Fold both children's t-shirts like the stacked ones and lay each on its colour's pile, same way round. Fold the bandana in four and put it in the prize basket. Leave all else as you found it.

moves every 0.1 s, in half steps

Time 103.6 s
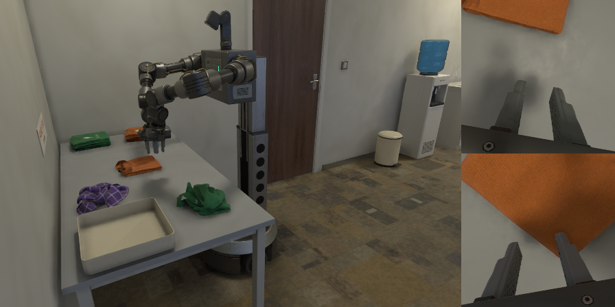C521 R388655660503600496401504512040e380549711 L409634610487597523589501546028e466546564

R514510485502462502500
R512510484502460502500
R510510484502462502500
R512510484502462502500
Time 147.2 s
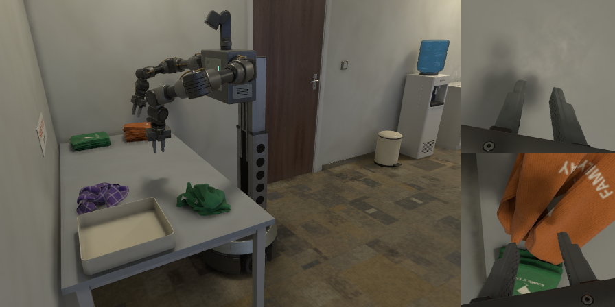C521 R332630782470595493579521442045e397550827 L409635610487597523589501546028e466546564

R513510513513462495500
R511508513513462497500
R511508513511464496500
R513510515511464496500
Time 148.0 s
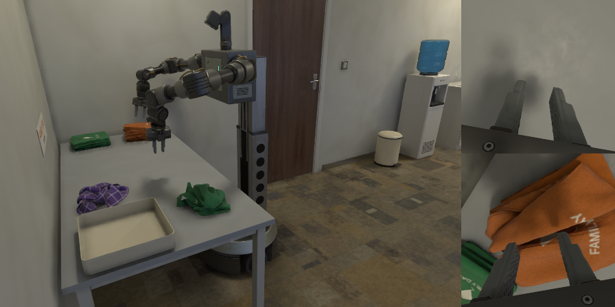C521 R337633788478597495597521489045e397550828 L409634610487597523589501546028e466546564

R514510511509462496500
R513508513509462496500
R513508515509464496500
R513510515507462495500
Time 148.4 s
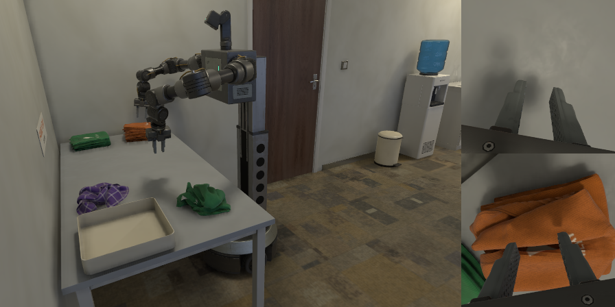C521 R339636791483598496597518519045e397550828 L409634610487597523589501546028e466546564

R513510515507462495500e496492499
R513510513508462494500e500494500
R511508513507462495500e500498500
R513510513507462495500e500502500
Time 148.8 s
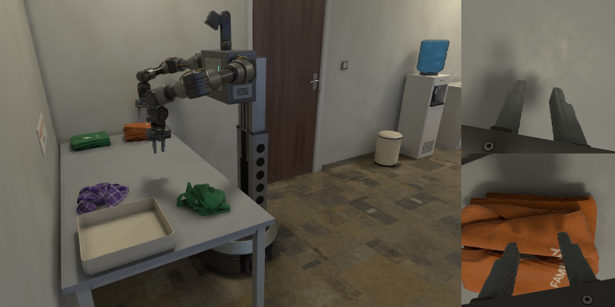C521 R342637793487599497590513541045e397549828 L409635610487597523589501546028e466546564

R513510513507462495500
R513510513506462493500
R513510513506462493500
R511510515505462495500
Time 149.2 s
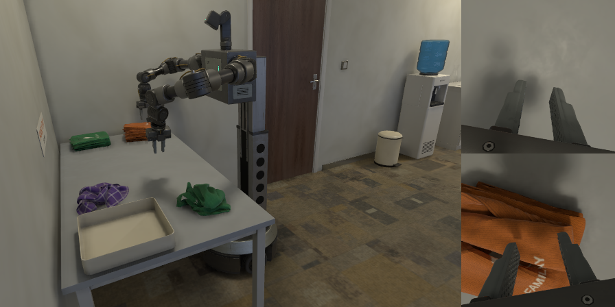C521 R345640796492600498575507566045e397549828 L409634610487597523589501546028e466546564

R511510513503462495500
R513508513503462495500
R513508513504462493500
R513510515504462493500
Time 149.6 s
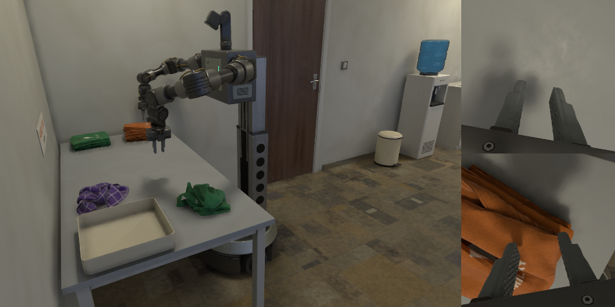C521 R347642799496600499555503583045e397550828 L409634610487597523589501546028e466546564

R513510513503462495500
R510508510501470496500
R505502505500482498500
R502500502
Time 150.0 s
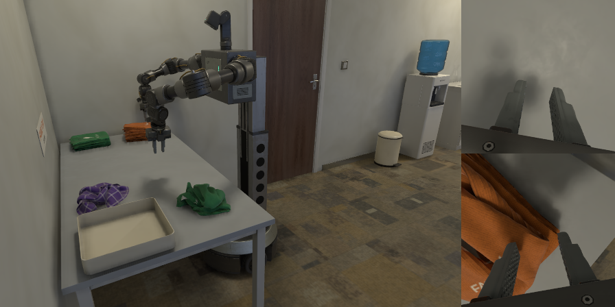C521 R349643801499600500538500593045e397550828 L409635610487597523589501546028e466546564

hold
hold
R514516493500502500500
R524530487500502498500
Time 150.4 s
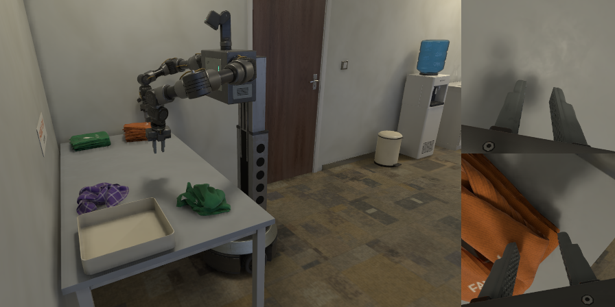C521 R350645800500600500537500593045e398550828 L409635610487597523589501546028e466546564

R523528491500502498500
hold
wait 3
R500500500
R500504500
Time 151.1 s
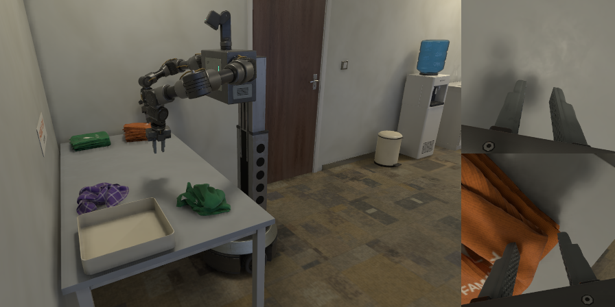C521 R352647799500600500538500593045e398551828 L409634610487597523589501546028e466546564

R500510498
R500514498
R500512500
R500512500
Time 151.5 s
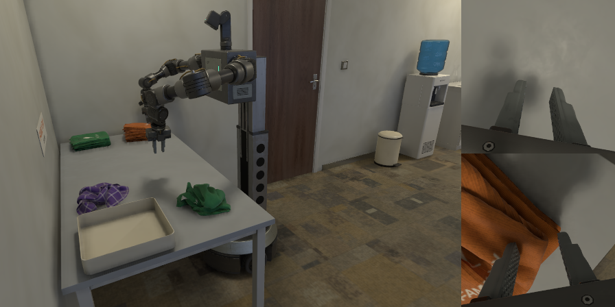C521 R352649799500600500538500593045e397552828 L409634610487597523589501546028e466546564

R500512500
R500512500
R500512500
R500514500
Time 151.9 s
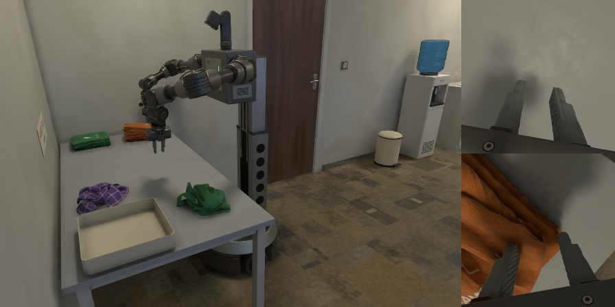C521 R352652799500600500538500593044e397553827 L409634610487597523589501546028e466546564

R500500500
hold
hold
hold
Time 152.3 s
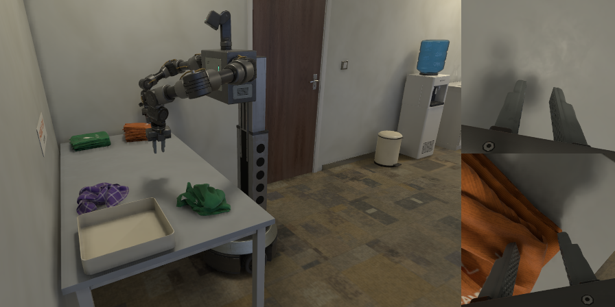C521 R352652799500600500538500593044e397553827 L409635610487597523589501546028e466546564

hold
hold
R502504500493500505500
R502506502484498507500
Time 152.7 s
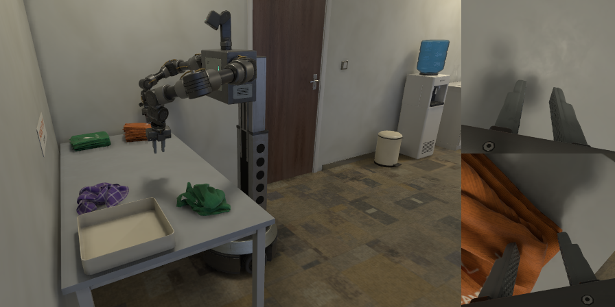C521 R352652799499600499538502593044e398553828 L409635610487597523589501546028e466546564

R502506502480498508500
R502506502480498508500
R502504500487500505500
R502502500493500503500
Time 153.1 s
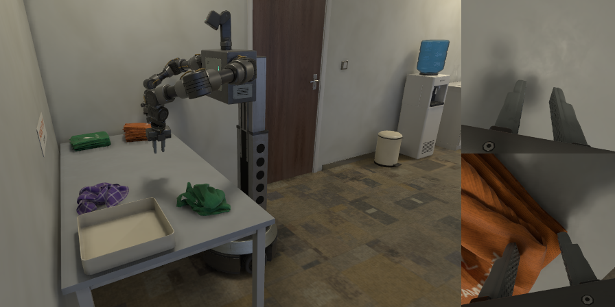C521 R352652799494599486536515592045e403551832 L409634610487597523589501546028e466546564

R500502500
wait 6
R500502500
R500504500
hold
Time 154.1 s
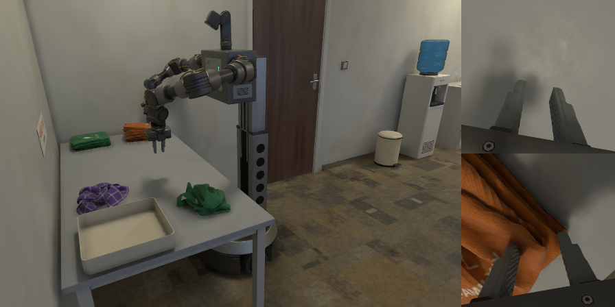C521 R352653799494599485536516592045e403551833 L409634610487597523589501546028e466546564

R500504500500500500495
R500504498
R499504496500500500490
R499504496
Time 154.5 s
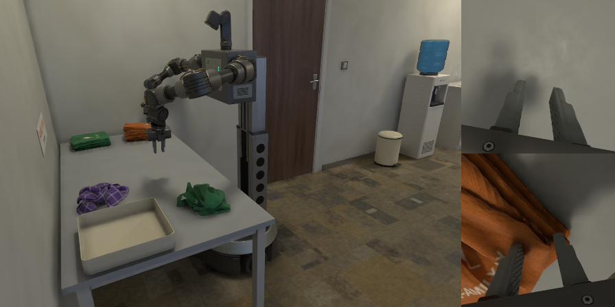C521 R352653799493599485536516592035e403551833 L409634610487597523589501546028e466546564

R499504496500500498495
R499504496
R499504496502500498495
R499504496
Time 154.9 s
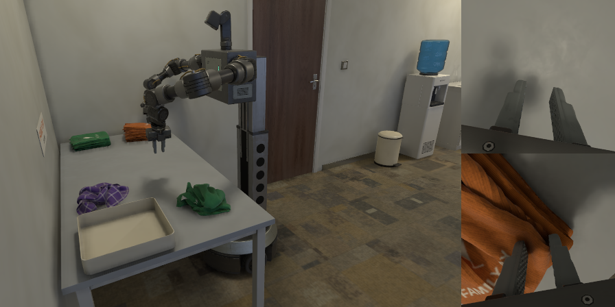C521 R351652797494599485536516592025e402552832 L409634610487597523589501546028e466546564

R499504496500500498495
R499504496
R499506496500500500494
R499504496
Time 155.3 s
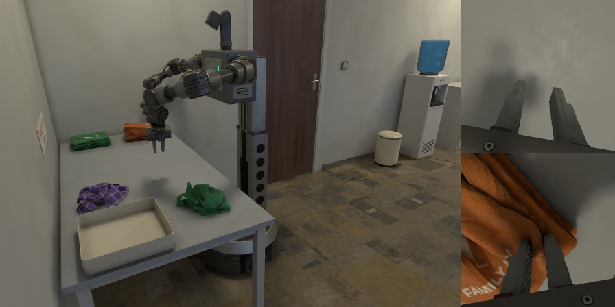C521 R351652796493599485536516592016e402552832 L409634610487597523589501546028e466546564

R499504496502500498492
R497504495502500498492
hold
R498506498500500500500
R498504498
hold
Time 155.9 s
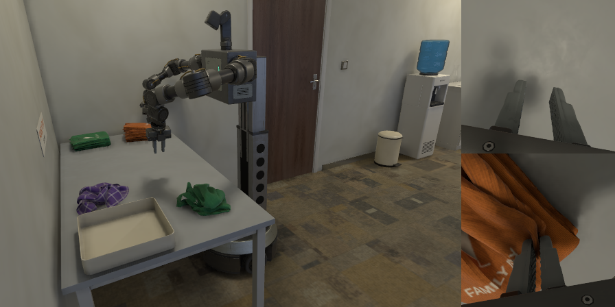C521 R351652796494599486537516592007e401552831 L409634610487597523589501546028e466546564

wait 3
R500504500
hold
hold
R498496500502500498500
R497488497503500497500
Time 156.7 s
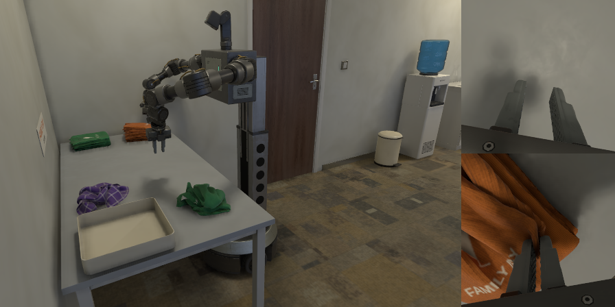C521 R351652796494599486537515592007e401552831 L409634610487597523589501546028e466546564

R492472488503502497500
R488454481502504498500
R485440478504504501500
R486438478
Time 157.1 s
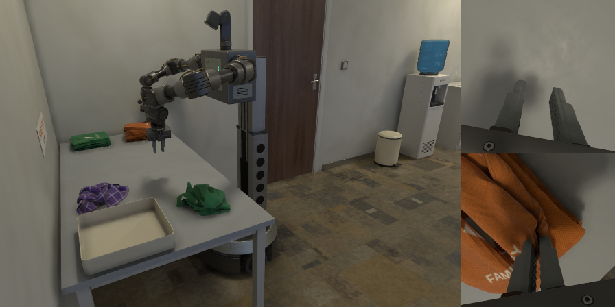C521 R349646794495599488538513591007e400550830 L409634610487597523589501546028e466546564

R486440478502504500500
R485440476502504500500
R485440478502504500500
R485440478502504500500
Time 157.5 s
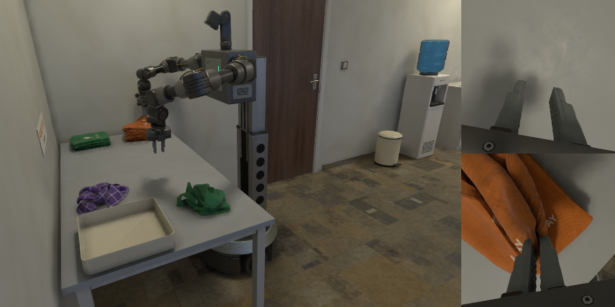C521 R346634789494599490540512591007e398548829 L409634610487597523589501546028e466546564

R483442474502504502500
R480444469502504502500e478484481
R479444466502506502500e474474478
R477444468502506502500e475466476 Le498500500
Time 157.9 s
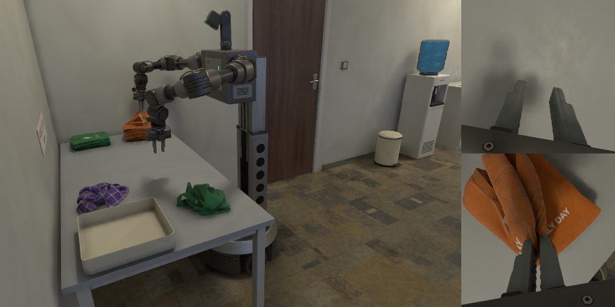C521 R342621783492599491543512589007e394545826 L409634610487597523589501546028e466546564

R477444466502506502500e478464472
R477444468502504502500e477462474
R479444468502506502500e478460472
R477444468502506502500e478454470
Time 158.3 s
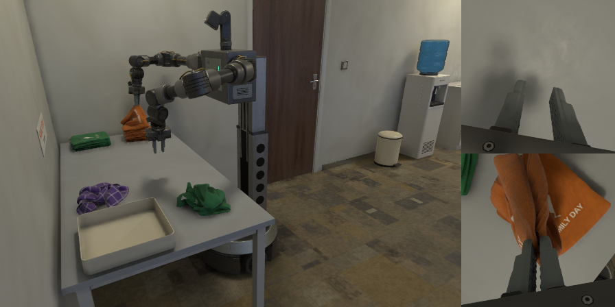C521 R337610777490599492546512588007e390537821 L409634610487597523589501546028e466546564

R477444466502506502500e479452468
R477444466502504502500e482450469
R478448462499504504500e483454467
R478454460499506504500e485456468
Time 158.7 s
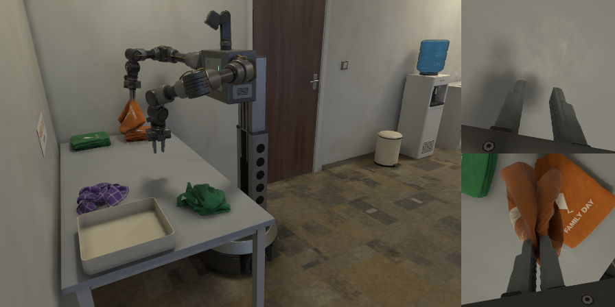C521 R333599770488599493549512586007e386528814 L409635610487597523589501546028e466546564

R479458458497506503500e485458466
R477460458497506503500e486458464
R477460458497506503500e486460462
R477458458497506503500e488460462
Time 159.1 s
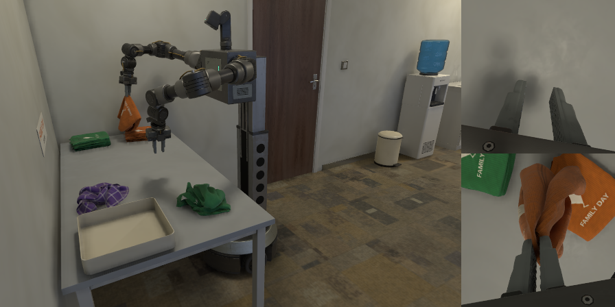C521 R328591762485599492552515584007e383520808 L409634610487597523589501546028e466546564

R477458458497506503500e491456461
R477458458497506503500e493456459
R477458458497506503500e493456457
R478462460497506503500e495460460
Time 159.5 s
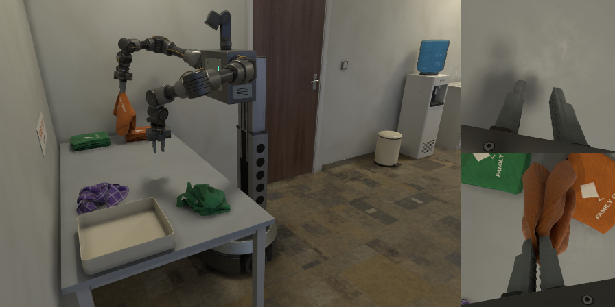C521 R323583754483598491556517581007e381511800 L409635610487597523589501546028e466546564

R485474474e498474475
Re500488490
hold
hold
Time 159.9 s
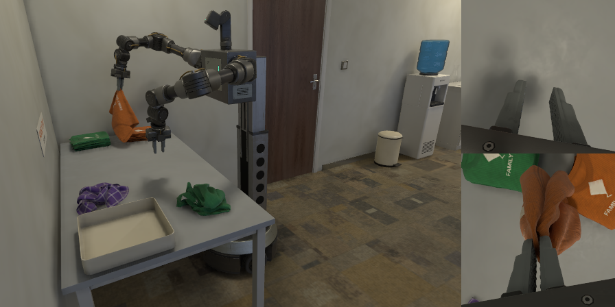C521 R321580750482598490557518580006e381508796 L409635610487597523589501546028e466546564

hold
hold
hold
hold
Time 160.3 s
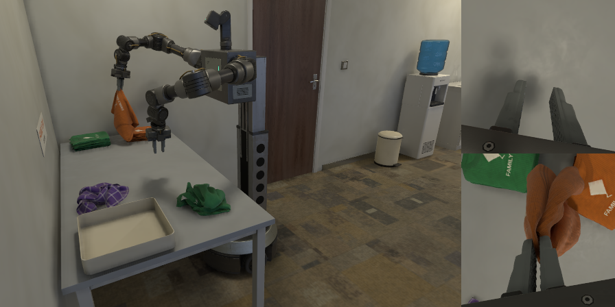C521 R322580751482598490557519580006e381508796 L409635610487597523589501546028e466546564

hold
hold
hold
hold
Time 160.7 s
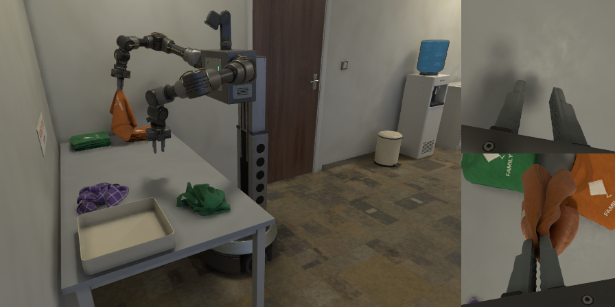C521 R321580751482598490557519580006e381508796 L409634610487597523589501546028e466546564

hold
hold
hold
hold
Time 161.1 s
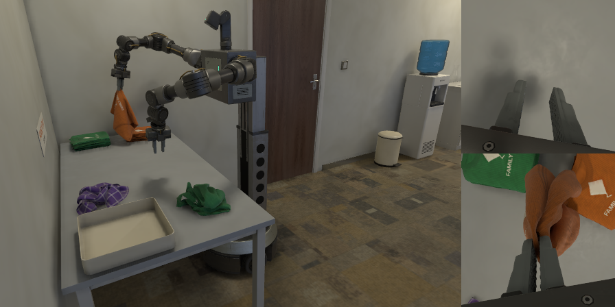C521 R322580751482598490557519580006e381508796 L409635610487597523589501546028e466546564

hold
hold
hold
hold
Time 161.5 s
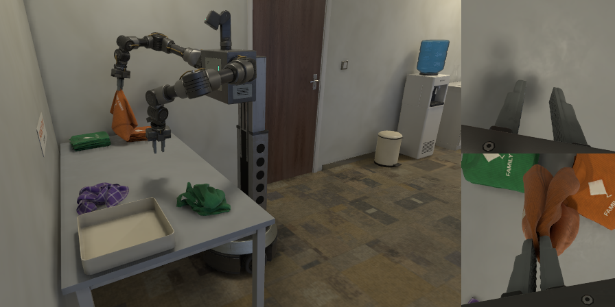C521 R322580751482598490557519580006e381508796 L409635610487597523589501546028e466546564

hold
hold
hold
hold
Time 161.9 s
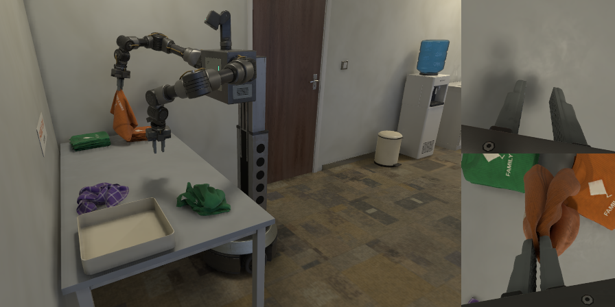C521 R322580751482598490557519580006e381508796 L409635610487597523589501546028e466546564

hold
hold
hold
hold
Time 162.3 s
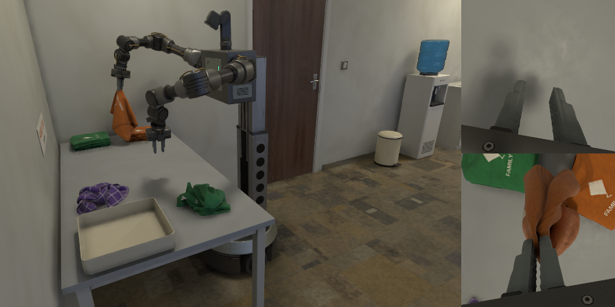C521 R322580751482598490557519580006e381508796 L409635610487597523589501546028e466546564

hold
hold
hold
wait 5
R503498497 L500498500500500500521
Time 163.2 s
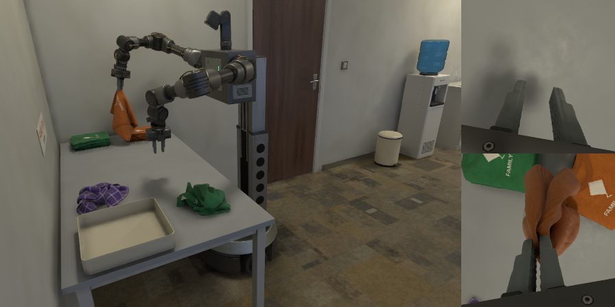C521 R322580751482598490557519580006e381508796 L409635610487597523589501546028e466546564

R518498477498504498500 L502496500503500503500
R533498454497506497500 L504492501507500504500
R544498440497506497500 L506490499509500504500
R545494437497506497500 L504488499511500505500
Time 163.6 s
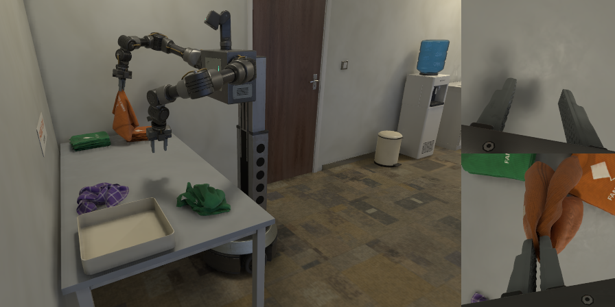C521 R327580744483598489559519578006e380507795 L409633610486595526589501546049e469546562

R545496438495508495500e497486479 L504488499511500507500
R543498440495508495500e500476473 L504488501509500506500
R544498440495508495500e500476473 L503490503509500506500
R544496440497506495500 L503490503509500504500
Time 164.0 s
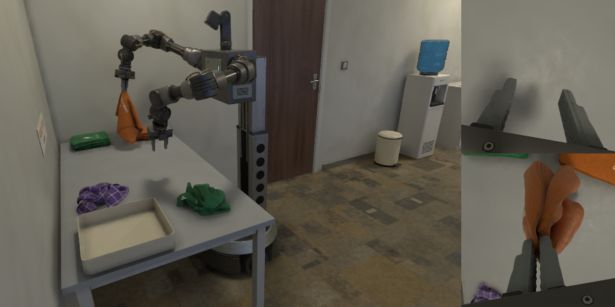C521 R336579730485598487565519574006e380504790 L410631610481592533589501546049e473547559

R545496439497506495500 L504490499509500504500
R543496440495506497500 L504488499509500504500
R543496440495508497500 L504490501511500507500
R544496440495508495500 L504488501511500507500
